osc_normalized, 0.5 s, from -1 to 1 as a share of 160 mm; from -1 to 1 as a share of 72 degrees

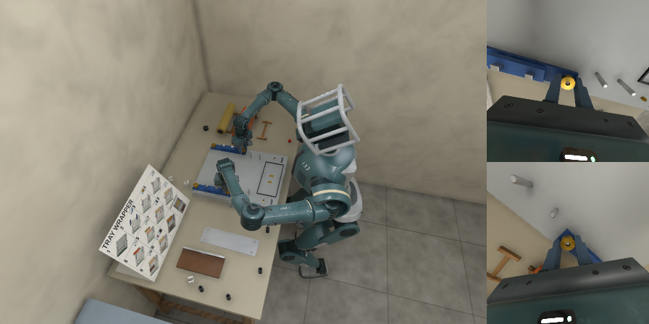R 401 -251 65, 0 0 -100, 74 68 0, 27. L 472 19 63, 1 0 -100, -98 18 -1, 25. Base. Camera 333 847 1334, 4 -62 -78, -100 -1 -5

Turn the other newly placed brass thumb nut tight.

[-0.001, 0.000, 0.000, 0.000, -0.007, -0.520, 0.63, 0.004, 0.002, 0.000, 0.002, -0.004, -0.629, 0.65, 0.000, 0.000, 0.000]
